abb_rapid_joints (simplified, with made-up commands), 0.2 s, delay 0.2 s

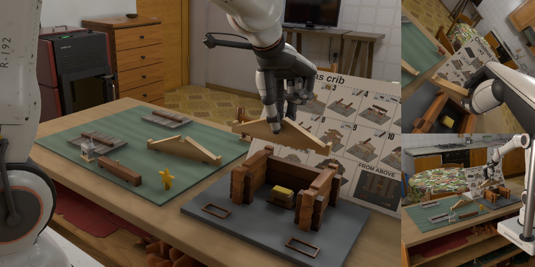R joints 11 7 109 -5 32 -29, 649 -98 186, 0 -16 -99, 100 7 -1, 16, tips 21 47 177, 34 83 178, 9 84 178, -14 61 80, -31 60 72. Torso joints 474. Base. Camera -101 -455 502, 72 57 -39, 62 -78 1
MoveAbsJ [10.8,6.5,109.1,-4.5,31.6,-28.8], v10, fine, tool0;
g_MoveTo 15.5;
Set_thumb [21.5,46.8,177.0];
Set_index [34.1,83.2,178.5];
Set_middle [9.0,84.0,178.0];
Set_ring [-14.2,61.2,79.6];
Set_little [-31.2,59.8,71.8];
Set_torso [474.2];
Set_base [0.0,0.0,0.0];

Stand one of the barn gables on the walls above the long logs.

MoveAbsJ [15.4,11.0,106.9,0.3,29.1,-34.8], v100, fine, tool0;
g_MoveTo 0.7;
Set_thumb [22.7,57.6,174.2];
Set_index [32.8,77.2,176.5];
Set_middle [8.8,79.6,176.1];
Set_ring [-14.6,60.8,79.8];
Set_little [-30.7,59.8,71.7];
